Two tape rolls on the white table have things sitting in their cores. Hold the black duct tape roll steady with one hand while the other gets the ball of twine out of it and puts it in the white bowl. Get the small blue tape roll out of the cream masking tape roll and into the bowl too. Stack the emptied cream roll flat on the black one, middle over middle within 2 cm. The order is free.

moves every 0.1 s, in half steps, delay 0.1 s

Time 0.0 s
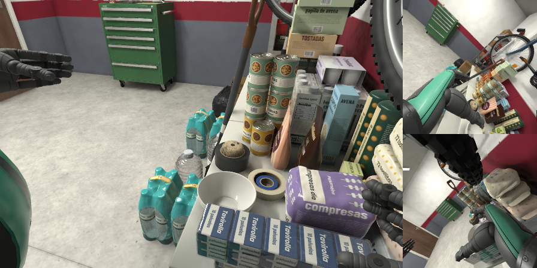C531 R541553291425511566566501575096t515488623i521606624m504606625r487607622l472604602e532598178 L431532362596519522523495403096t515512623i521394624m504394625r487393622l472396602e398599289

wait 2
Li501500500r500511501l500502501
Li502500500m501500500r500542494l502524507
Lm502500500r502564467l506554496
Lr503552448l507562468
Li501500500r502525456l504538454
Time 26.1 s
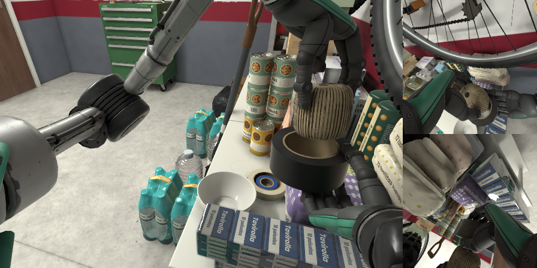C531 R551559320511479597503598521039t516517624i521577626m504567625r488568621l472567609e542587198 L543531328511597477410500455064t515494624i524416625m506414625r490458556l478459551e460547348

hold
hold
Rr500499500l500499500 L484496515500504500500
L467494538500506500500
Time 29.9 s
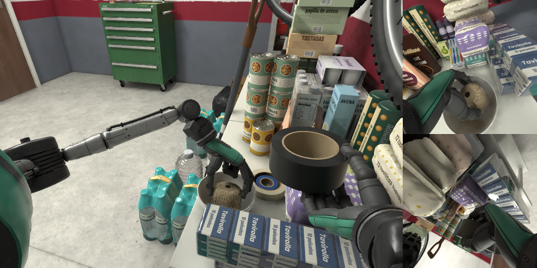C531 R551559320511479597503598521039t515517624i521576626m504567625r488565621l473567609e542586198 L515609359498593465400500506064t516494625i524416626m506414625r490457556l478459551e419573341

L500508500
L498498499500500500500
hold
hold
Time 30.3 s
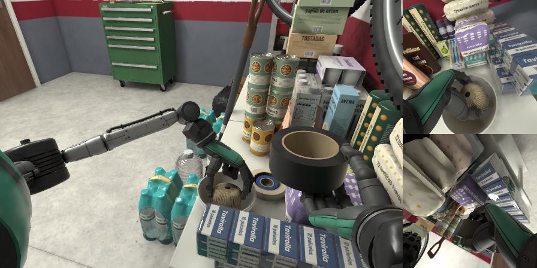C531 R550559320511479597503598521039t515517624i521576626m504567625r488565621l473567609e542586198 L515610359498593464400500506064t516494625i524416626m506414624r490457556l478459551e419574340

L500498500
Rt502517497r500499500l498499500
hold
Lt500490500i499507500m500503501
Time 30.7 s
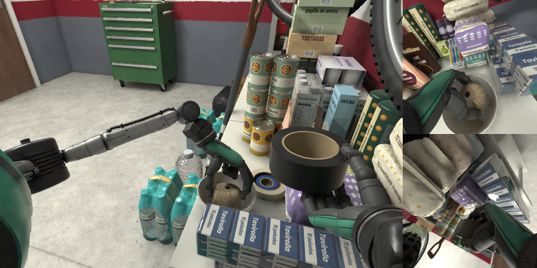C531 R551559320511479597503598521039t515517624i521576626m504567625r488564621l472567609e542586198 L515610359498593464400500506064t516494625i524416626m506414624r490457556l478459551e419574340

Lt500497500i500502500m500501500
Lt500501500i500499500m500499500
Lt500501500i500499500
Lt500502500i500498500m500498500
Rr500499500l500498500 Lt500502500i500498500m500497500
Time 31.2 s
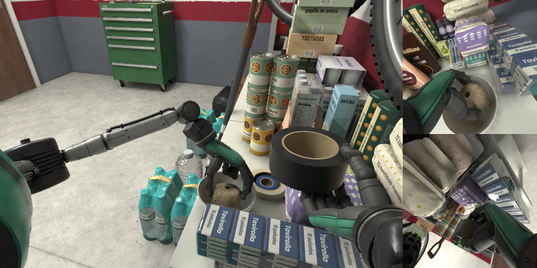C531 R551559320511479597503598521039t515517624i521576626m504567625r488564621l472568609e542586198 L515610359498593464400500506067t516495625i524414626m506412625r490457556l478459551e419574340

Lt500506500i500493500m500494500r500501501l500501501
Lt500506500i500491500m500493500r500500503l501502503
Lr500501504l501502505
Lt499502500r500501503l501501503
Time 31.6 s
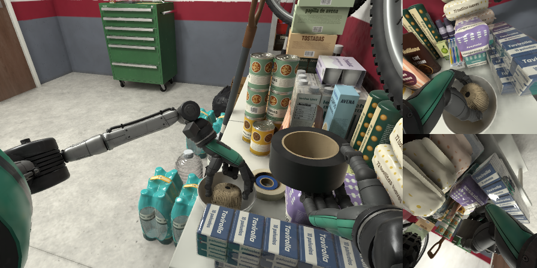C531 R551559320511479597503598521039t515517624i521576626m504567625r488563621l472567609e542586198 L515610359498593464400500506078t516501625i524408626m506407625r490458557l478460552e419574340

Lr500502506l500500502
L498488499l500500502
L498472499r500501505
L500446500r500500502
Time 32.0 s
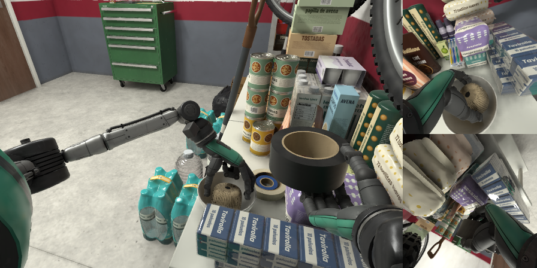C531 R551559320511479597503598521039t515517624i521576626m504567625r488563621l472567609e542586198 L515609359498593464400500506083t515503625i524405626m506404625r490459564l478461556e419573340

L500430500l501500502
L500448500r500500501
L498480499m501500501
Ll500500501
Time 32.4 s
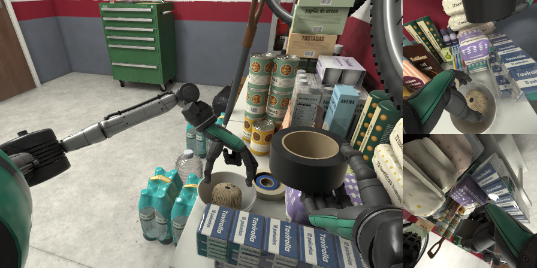C531 R551559320511479597503598521039t515517624i521576626m504567625r488563621l472567609e542586198 L515598359498593464400500506083t515503625i524405626m506404625r490460566l479461558e419570342

Ll500500501
hold
hold
L498470499t500495500i500504500m500505500
L500438497501498498500t500490500i500510500m500510500
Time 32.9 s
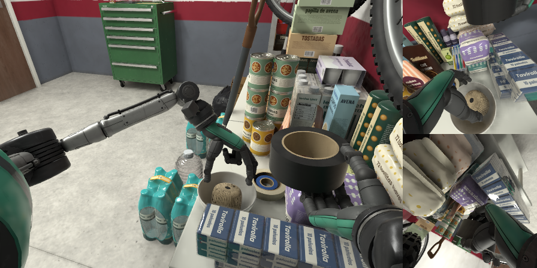C531 R551559320511479597503598521039t515517624i521576626m504567625r488563621l472567609e542586198 L515598359498593464400500506083t515503625i524405626m507404626r490460566l479461559e419570342

L501410493504496498500t500489500i500510500m500511500
R498498499 L503398484507492495500t500490500i500510500m500512500
L504390480509488492500t500491500i500503500m500505500
L505388476511486491500t500497500i500504500m500504500
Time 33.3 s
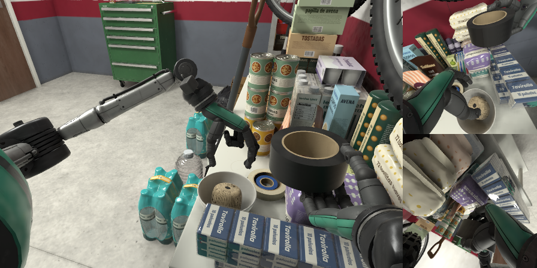C531 R551559320511479597503598521039t515517624i521576626m504567625r488563621l472567609e542586198 L516582358501594467400502503061t515492625i524415626m507416626r490460566l479461559e419564345

L505390476512484492500t500498500i500504500
L507392474512482492500i500501499m500503499
L508394467514480491500t500494499i500503499m500505498r500500498l500500499
L511398457516480488500t500500499i500501500m500501500r500500499l501500500
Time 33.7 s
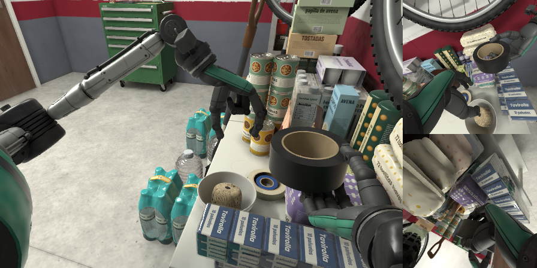C531 R551559320511479597503598521039t515517624i521576626m504567625r488563621l472567609e542587198 L517559353510596476401508492052t515487625i524420626m507420626r490460566l479461559e418556347

L516414445517476486500t500495499i500504500m500502500r500500499
Rl501499500 L520434435519474485500t500501500i500500501m500498500r500500501l500500501
L523460428520472486500i500499500m500498500
L526480424522472484500
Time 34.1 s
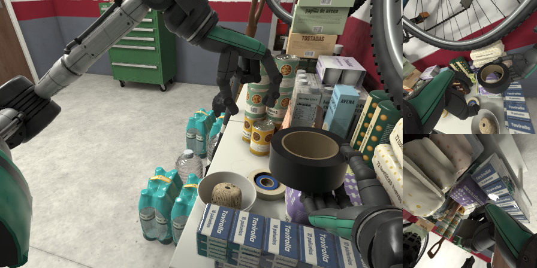C531 R551559320511479597503598521039t515517624i521576626m504567625r488563621l472567609e542587198 L521541343522597491405519477046t515484624i524422625m507423625r490460566l479461559e418547349

L527498420519472485500
L526510422519474485500
L521512436516480488500
L517512453511486491500t500501500
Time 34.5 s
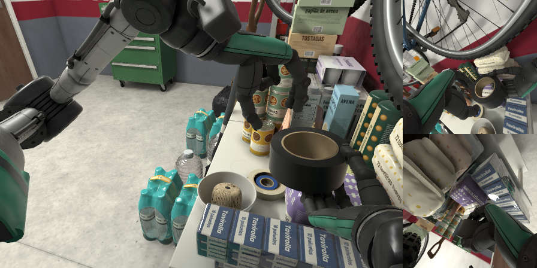C531 R551559320511479597503598521039t515517624i521576626m504567625r488563621l473568609e542587198 L527539328532594510413533463049t515485624i524421625m507420625r490460566l478461560e429549351

L508506475
L502502491501498498500
hold
hold
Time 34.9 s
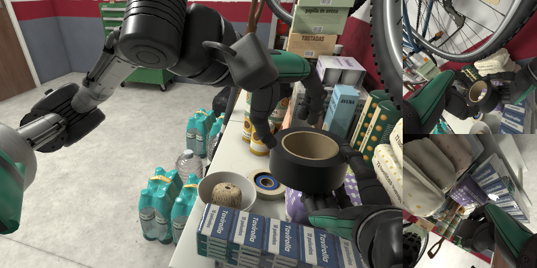C531 R551559320511479597503598521039t515517624i521576626m504567625r488563621l473568609e542587198 L529541322535592517418539459050t515486624i524421625m507420625r490460566l478461560e437551351

Rt504518497l499499500 L503520497498500506500
L508542494495500512500
L508552494494500513500
L505550497495500509500
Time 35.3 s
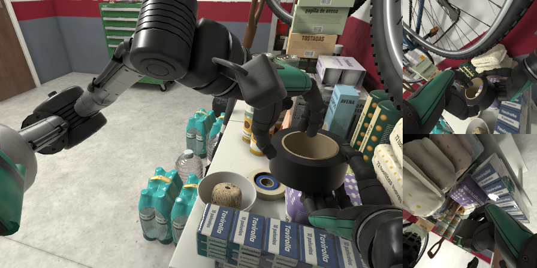C531 R551559320511479597503598521039t515517624i521576626m504567625r488563621l472567609e542587198 L530547321530594515416534458050t515486624i524420625m507420625r490460566l478461560e438553351

L501544498
L498538499
L498522499
hold
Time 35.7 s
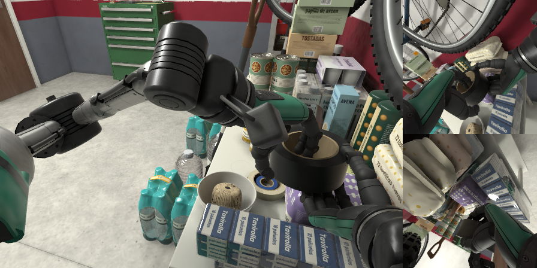C531 R551559320511479597503598521039t516517624i521576626m504567625r488563621l472567609e542587198 L530556321528595514415531458050t515486624i524420625m507420625r490460566l478461560e435555350

hold
Lt500497500i500503500m500503500
Lt500495500i500505500m500505500
Li500505500
Lt500496500i500505500m500505500
Lt500496500i500505500m500505500
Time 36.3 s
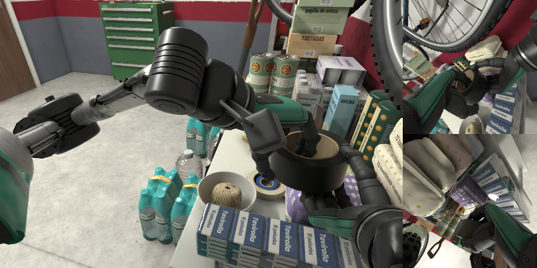C531 R551559320511479597503598521039t516517624i521576626m504567625r488563621l472567609e542587198 L530556321528595514415531458042t515482624i524425625m507425625r490460566l478461560e434555350

Li500505500m500505500
Lt500497500i500505500m500505500
Lt500497500i500505500m500505500
Lt500496500i500505500m500505500
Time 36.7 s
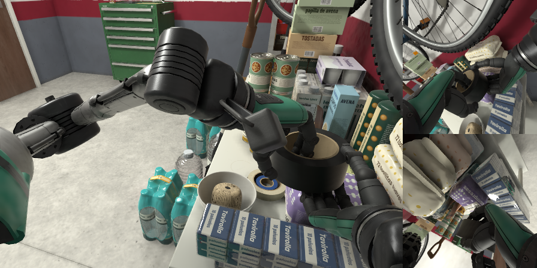C531 R551559320511479597503598521039t516517624i521576626m504567625r488563621l472567609e542587198 L531556321528595514415531458033t515478624i524431625m507431625r490460566l478461560e434555350

Rt502517497l500498500 Lt500496500i500505500m500505500
Lt500496500i500500499m500505500
Lt500496500i500499499m500505500
Lt500496500i500499500m500502500
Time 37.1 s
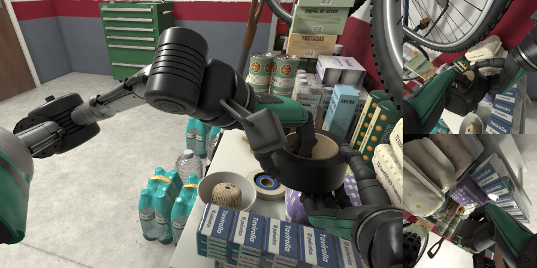C531 R550559320511479597503598521039t515517624i521576626m504567625r488563621l472567609e542587198 L531556321528595514415531458024t515474624i524434626m507436625r490460566l478461560e434555350

Lt500496500i500499500m500499500
Lt500496500i500499500
Lt500496500i500499500
Lt499496500
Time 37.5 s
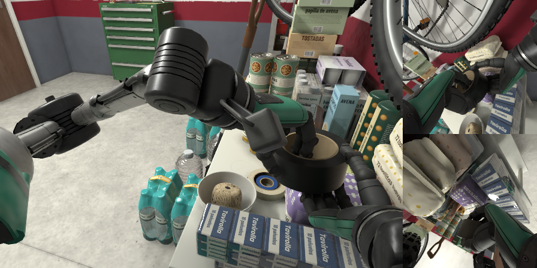C531 R551559320511479597503598521039t515517624i521576626m504567625r488563621l472567609e542587198 L531556321528595514415531458020t516469624i524432625m507436626r490460566l478461560e434555350

Lt499496500
Lt500496500
Lt501493498i499504499m499506498r500500499l501500499
Lt502484494i499509498m499510496r500500497l501500497
Lt503477490i498512497m499514494
Lr500500497l501500497
Lt502477490i499511497m500514494r500500497l501500497
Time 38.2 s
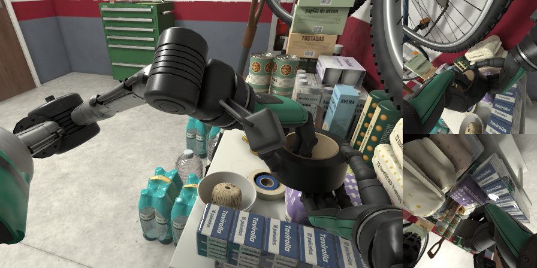C531 R551559320511479597503598521039t515517624i521576626m504567625r488563621l472567609e542587198 L530556321528595514415531458013t515464624i523435625m506437625r490460564l479461557e434555350

Lt502478491
Lr500500497l500500498
Li499510497r500500497l500500498
Rt503513498i500485497l499499500
Rt501505500i500495500l499500500 Lr500499497l500499498
Rt500499500i500501500m500501500r500501500l500501500
Rt500499500i499501500m500502500r500502500l500501500
Rt500498500i499502500m500503500r500503500l500502500
Rt500498500i500502500m500503500r500503500l500503500 Lr499499499l500499499
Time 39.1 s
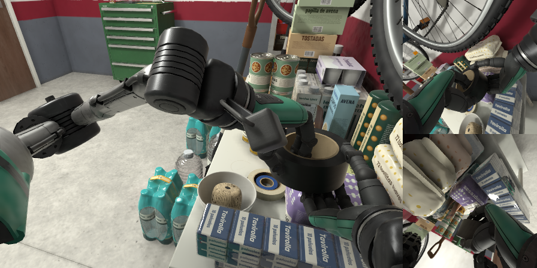C531 R551559320511479597503598521043t515515625i521578626m504568625r488564621l473568609e542587198 L530556321527595514415531458013t516464624i523435625m507437625r490459557l479460552e434555350

Rt500495500i500505500m500508500r500507500l500506500
Rt500491500i500510499m500516500r500513501l500517500
Rt500488500i500515499m500519500r500519501l499521499 Lr500498499l500499500
Rt500492500i500510499m500515500r500516501l500517498
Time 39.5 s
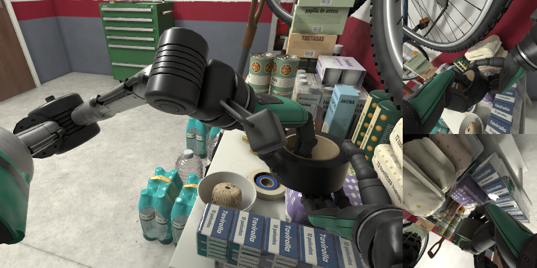C531 R551559320511479597503598521060t515508625i521586626m504580626r488575622l473581610e542587198 L531556321527595513415531458013t516464624i523435625m507437626r490458556l478459551e434555350

Ri500502500r500513500
hold
R500500494 L499496504
R497500473 L496490526500496500500
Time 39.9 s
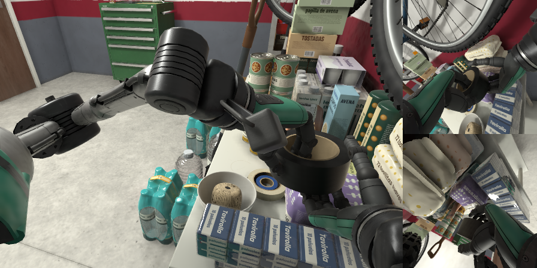C531 R551559320511479597503598521074t515502625i521591625m504591625r488590622l473593608e542587198 L531556321527595513415530458013t516464624i523435625m507437626r490457556l478458551e434555350

R494498449t500501500 L492486552502490501500
R491492426 L488482577500486503500
R488484413 L487480594500482503500
R488468413 L484484603500480503500e450464499
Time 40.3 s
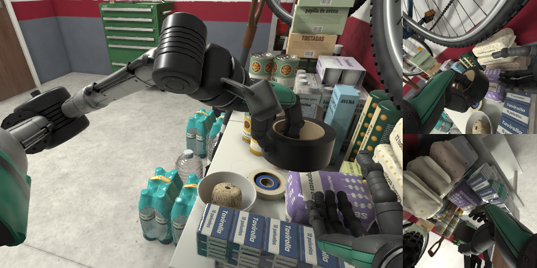C531 R549558309512479597503598521073t515503625i521591626m504591625r488591622l473593608e542588190 L529554333525596515417529451013t516464624i523435625m507437626r490457556l478458551e429552350

R489458424 L483494605500480503500
R492458442 L485506606500480503500
R496466462 L484520603500480503500
R497480482 L487534600500482503500
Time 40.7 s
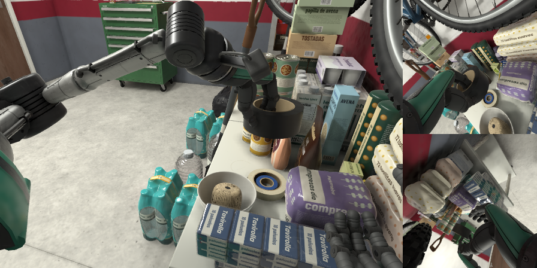C531 R547550294512479597503598521073t515503625i521591626m504591625r488591622l473593608e544587179 L526554355519597517425526440013t516464624i523435625m507437626r490457556l478458551e420546350

R500492494 L487544594500482503500
L488554587502484501500
L489562583502484501500
L488570577502486501500
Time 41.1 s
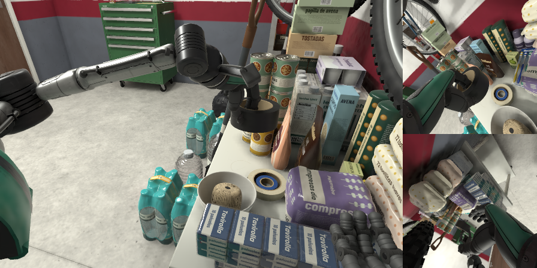C531 R547549293512479597503598521073t515503625i521591626m504591625r488591622l473593608e545586178 L523564375515597519432524431013t515464624i523435625m507437626r490457556l478458551e415543349

L491578572500486500500
L491580569500486500500
L490580566500488503500
L491582562502490501500
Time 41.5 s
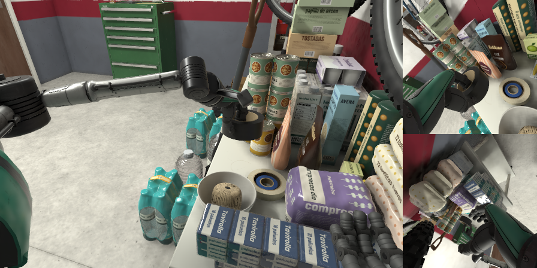C531 R547549293512479597503598521073t515503625i521591626m504591625r488591622l473593608e545586178 L520581390512597520439523424013t515464624i523435625m507437626r490457556l478458551e415545348

L492586552502490501500i499509498m498515493
L495584536500492500500
L499578523
L499576513501498498500
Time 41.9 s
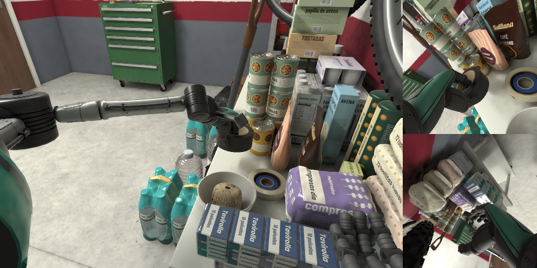C531 R547549293512479597503598521073t515503625i521591626m504591625r488591622l473593608e545586178 L519599400509598519443521421013t515464624i524435625m506437626r490457556l478458551e417552348

L500574506503498500500e513524498
L500566500
L500548500
L498526499
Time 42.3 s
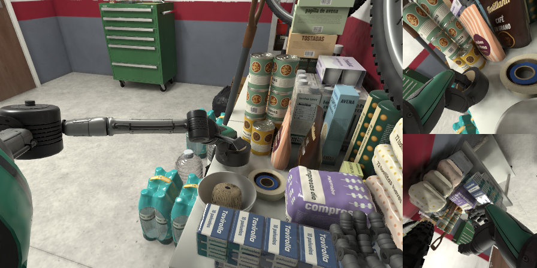C531 R547549293512479597503598521073t515503625i521591626m504591625r488591622l473593608e545586178 L519614402509598520443522420013t515464624i523435625m506437626r490457556l478458551e420557347

hold
hold
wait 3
L501496498
hold
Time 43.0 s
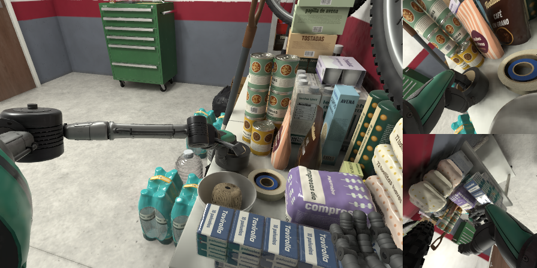C531 R547549293511479597503598521073t515503625i521591626m504591625r488591622l473593608e545586178 L519616402509598520444522420013t515464624i523435625m506437626r490457556l478458551e420559347

hold
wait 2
L497498500
L497500500
L497504500
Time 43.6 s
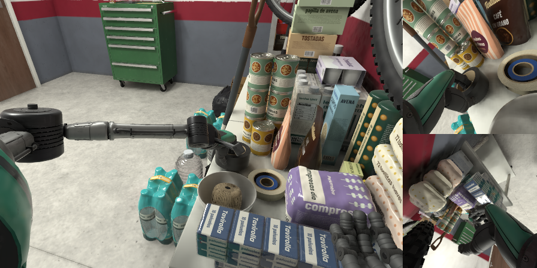C531 R547549293512479597503598521073t515503625i521591626m504591625r488591622l473593608e545586178 L519616402509598520443522420013t515464624i523435625m506437626r490457556l478458551e420559347

L498506499
L498506499
L500508500
L500508500
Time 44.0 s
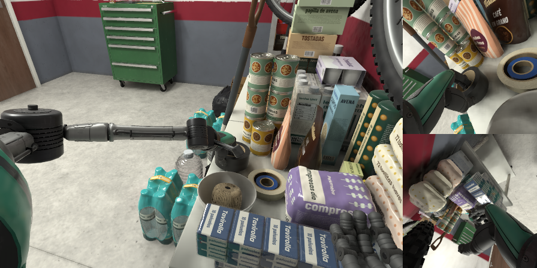C531 R547549293512479597503598521073t515503625i521591626m504591625r488591622l473593608e545586178 L519618402509597521443522421013t515464624i523435625m506437626r490457556l478458551e420559347

L498508499
L498508499
L500498500
hold
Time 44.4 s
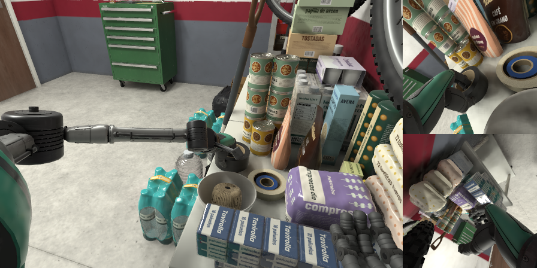C531 R547549293511479597503598521073t515503625i521591626m504591625r488591622l473593608e545586178 L519619402509597521444522421013t515464624i523435625m506437625r490457556l478458551e420560347

L500498500
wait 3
Lt501483494i499507498m499511496
Lt500494498i500502499m500504498
Lt500501500i500499500m500499500
Lt500501500
Lt500501500i500498500m500498500
